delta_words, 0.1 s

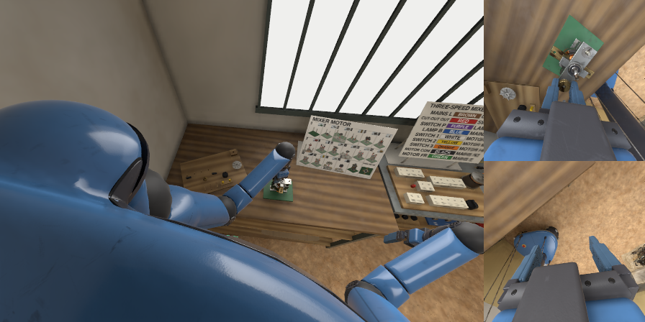R 592 720 76, 0 100 0, 87 0 -50, 94. L 164 777 389, 0 100 0, 26 0 -97, 24. Base. Head 30 58. Camera 922, 0 85 53, 100 0 0

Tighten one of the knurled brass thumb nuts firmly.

R right 0 L away 1 cw 28 close 24 B500500500
